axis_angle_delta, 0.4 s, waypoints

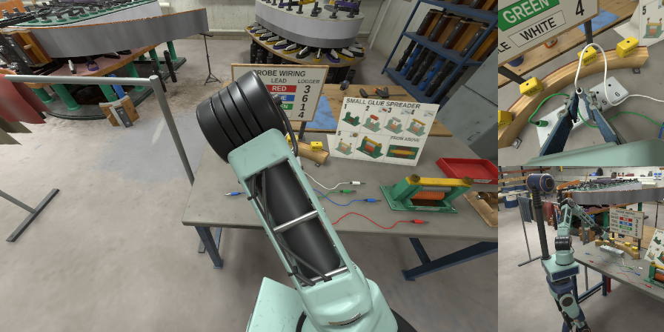R 628 260 122, 70 1 -71, 0 -100 -1, 15. Base. Camera -6 163 710, 62 24 -74, 35 -94 0

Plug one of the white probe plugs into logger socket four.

position: 0.1 -0.1 -0.6; gripper: 0.0
base: 0.0 0.0 0.0
